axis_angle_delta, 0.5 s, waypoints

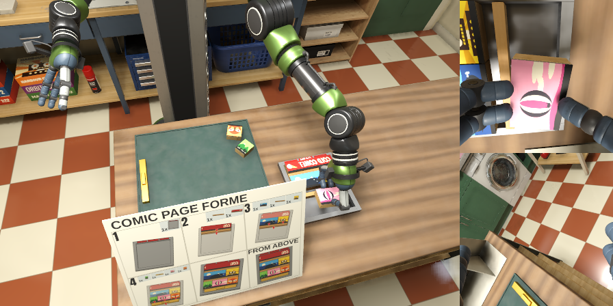R 473 -211 256, 81 -18 -56, -51 -70 -51, 126, tips 0 -75 146, 12 74 147, -12 74 147. L 605 527 66, 9 4 -100, 98 16 9, 38, tips 0 27 129, 12 -28 131, -12 -28 131. Base. Camera 966 219 794, -56 2 -83, -2 100 4

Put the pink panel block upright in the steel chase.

right position: 0.0 0.0 0.0; rotation: 0.11 0.06 0.99 0.3
left position: 0.1 0.1 -1.2; rotation: -0.31 0.61 0.73 8.0; gripper: 2.3; thumb: 0.0 -1.0 -0.5; index: 0.0 0.8 -0.3; middle: 0.0 0.8 -0.3
base: 0.0 0.0 0.0
